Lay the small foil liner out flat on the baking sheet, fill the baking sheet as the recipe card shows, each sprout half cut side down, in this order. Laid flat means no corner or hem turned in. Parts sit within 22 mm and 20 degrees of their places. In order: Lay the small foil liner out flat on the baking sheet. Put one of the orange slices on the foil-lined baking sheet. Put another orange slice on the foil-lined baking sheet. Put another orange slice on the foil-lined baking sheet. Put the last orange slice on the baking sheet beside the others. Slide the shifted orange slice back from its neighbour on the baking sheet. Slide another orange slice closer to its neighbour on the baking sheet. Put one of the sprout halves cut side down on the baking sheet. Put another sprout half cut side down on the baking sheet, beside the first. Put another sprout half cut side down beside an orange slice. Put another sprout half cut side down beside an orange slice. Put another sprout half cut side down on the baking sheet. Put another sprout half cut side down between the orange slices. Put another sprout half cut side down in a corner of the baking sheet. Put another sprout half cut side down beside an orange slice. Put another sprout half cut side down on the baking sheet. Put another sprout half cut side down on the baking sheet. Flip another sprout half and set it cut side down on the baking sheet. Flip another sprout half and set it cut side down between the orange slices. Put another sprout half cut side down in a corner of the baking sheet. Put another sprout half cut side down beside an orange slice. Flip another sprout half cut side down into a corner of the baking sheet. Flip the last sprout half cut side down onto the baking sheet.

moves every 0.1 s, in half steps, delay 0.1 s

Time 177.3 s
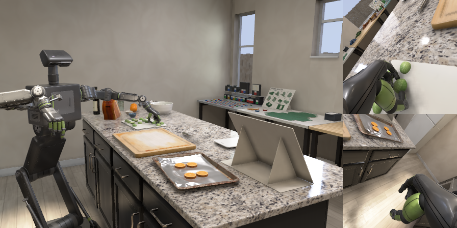C510 R362589600500600500584500445030t515515625i515578625m507544574r491541566l479539560e268552591 L463628842500600500403500523017t517477607i518433608m506457567r490459560l479460554e368568835

L498424499
L498434499
L499450498
L499466498
L499482498
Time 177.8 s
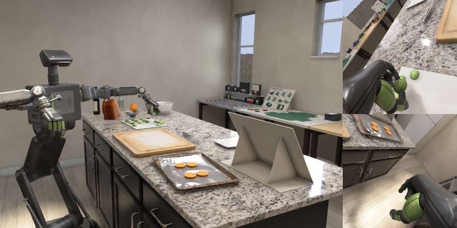C510 R362589600500600500584500445030t515515625i515578625m507544574r491541566l479539560e268552591 L463611842500600500403500522017t517477607i518433608m506457567r490459560l479460554e366565836

hold
hold
hold
B502499500
B506496500
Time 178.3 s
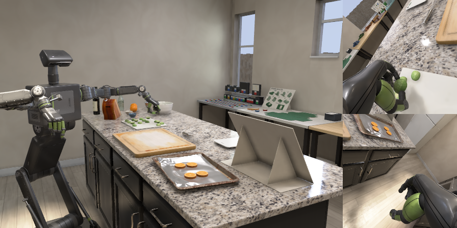C510 R362589600500600500584500445030t515515625i515578625m507544574r491541566l479539560e268552591 L463609842500600500403500522017t517477607i518433608m506457567r490459560l479460554e367564836

B512493500
B519489500
B526485499
B533481499
B539477500
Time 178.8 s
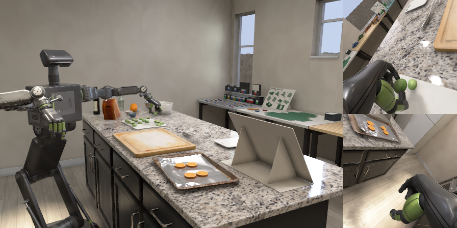C510 R366589591501600500583499445030t515515625i515578625m507544574r491541566l479539560e272552582 L468609832500600500403500523017t517477607i518433608m506457567r490459560l479460554e371564828

B543475500
B548472499
B552470499
B555468499
B558466499
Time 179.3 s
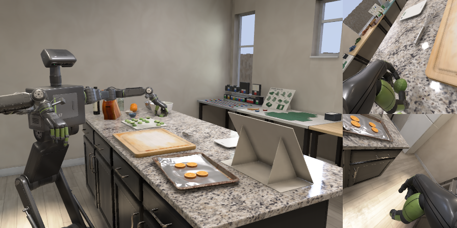C510 R379589564500600500583500445030t515515625i515578625m507544574r491541566l479539560e284552557 L482609806500600500403500523017t517477607i518433608m506457567r490459560l479460554e384564802

B560465499
B561464500
B562464500
L499496498 B561464499
B561464499
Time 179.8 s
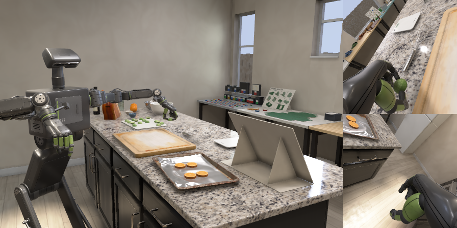C510 R396589529500600500583500445030t515515625i515578625m507544574r491541566l479539560e301552524 L499609771500600500403500523017t517477607i518433608m506457567r490459560l479460554e400564769

B559465499
B557467499
B553469499
B548472500
B545474500
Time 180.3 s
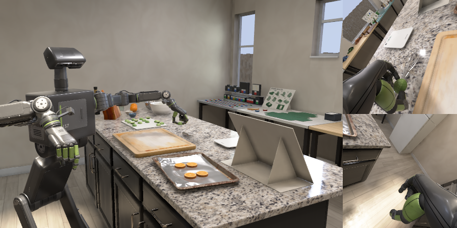C510 R412590497500600500583500444030t515515625i515578625m507544574r491541566l479539560e316552491 L515609738500600500403500523017t517477607i518433608m506457567r490459560l479460554e417564736

B539477499
B534480499
B528484500
B521488500
B515491500
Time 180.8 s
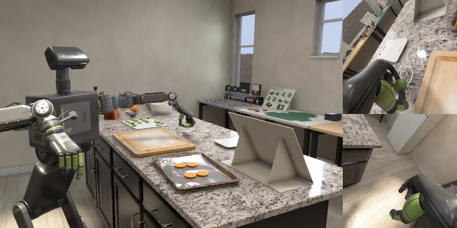C510 R421590477500600500583500444030t515515625i515578625m507544574r491541566l479539560e326552470 L525609718500600500403500523017t517477607i518433608m506457567r490459560l479460554e427564714

B508495500
hold
hold
hold
hold
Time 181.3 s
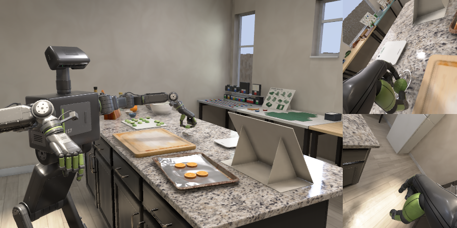C510 R422589475500600500583500444030t515515625i515578625m507544574r491541566l479539560e328552466 L526609716500600500403500523017t517477607i518433608m506457567r490459560l479460554e429564710

hold
hold
hold
hold
hold
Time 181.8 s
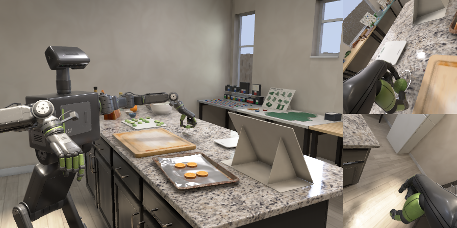C510 R422589474500600500583500444030t515515625i515578625m507544574r491541566l479539560e328552466 L526609715500600500403500523017t517477607i518433608m506457567r490459560l479460554e429564710

hold
L503498474500502500500
L509500443500504500500
L516500410502506499500
L521502384502510499500
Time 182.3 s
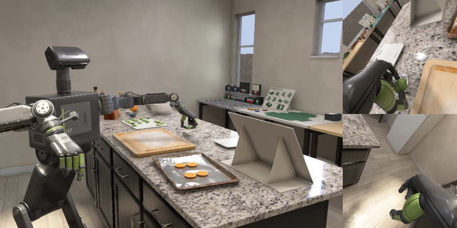C510 R422589475500600500583500444030t515515625i515578625m507544574r491541566l479539560e328552466 L528610708500600500403500525017t517477607i518433608m506457567r490459560l479460554e430564710

L523504371500512500500
L523504369500512500500
L523504369500514500500
L522504367500516500500
L523504369500516500500
